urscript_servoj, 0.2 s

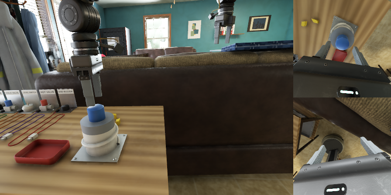R joints 138 39 -131 109 -72 32 152, 487 -335 316, 0 0 -100, 0 -100 0, 110. L joints 116 44 -125 103 -70 14 -161, 518 366 177, 0 0 -100, -80 59 0, 70. Torso joints 693. Camera 105 500 311, 74 -59 -33, -64 -77 -5
servoj([2.4134, 0.6791, -2.2814, 1.9029, -1.2576, 0.5514, 2.6507]) # right
rq_move(0) # right
servoj([2.0294, 0.7702, -2.1882, 1.7936, -1.2221, 0.2511, -2.8117]) # left
rq_move(93) # left
set_torso([0.693])

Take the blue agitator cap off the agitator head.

servoj([1.9790, 0.7757, -2.1956, 1.7834, -1.1886, 0.2108, -2.8203]) # left
